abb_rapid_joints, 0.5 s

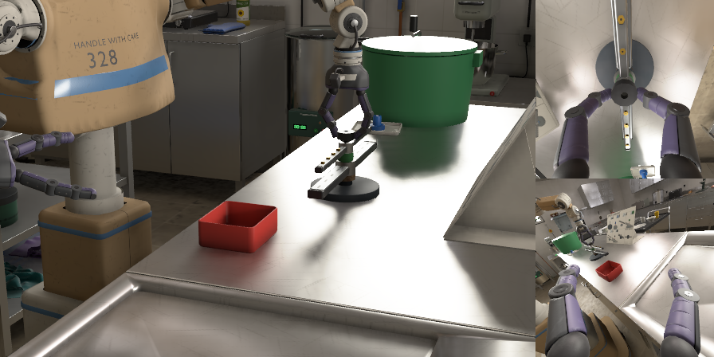R joints -5 69 25 70 -81 55 128, 371 -462 223, 56 82 -14, 75 -57 -34, 126, tips 0 -74 146, 0 74 147. L joints 110 18 -121 68 -74 26 147, 487 255 132, 0 0 -100, -99 -14 0, 30, tips 0 23 145, 0 -23 146. Torso joints 577. Base. Camera 1250 -1435 585, -47 83 -29, 87 49 0
T_ROB_R: MoveAbsJ [-4.8,69.4,24.5,70.2,-80.7,54.6,128.0], vmax, fine, tool0;
T_ROB_R: g_MoveTo 126.1;
T_ROB_R: Set_thumb [0.0,-74.4,146.1];
T_ROB_R: Set_index [0.0,73.6,146.7];
T_ROB_L: MoveAbsJ [109.6,17.7,-120.8,67.8,-73.7,25.7,146.9], vmax, fine, tool0;
T_ROB_L: g_MoveTo 29.9;
T_ROB_L: Set_thumb [0.0,23.1,145.3];
T_ROB_L: Set_index [0.0,-23.4,146.3];
Set_torso [577.3];
Set_base [0.0,0.0,0.0];

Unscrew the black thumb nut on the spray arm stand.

T_ROB_R: MoveAbsJ [-4.6,69.3,24.4,70.2,-80.6,54.5,128.1], vmax, fine, tool0;
T_ROB_L: MoveAbsJ [110.8,17.2,-123.5,68.8,-71.3,27.4,131.5], vmax, fine, tool0;
T_ROB_L: g_MoveTo 43.7;
T_ROB_L: Set_thumb [0.0,31.5,145.3];
T_ROB_L: Set_index [0.0,-31.1,146.1];
Set_base [0.0,-0.1,0.0];
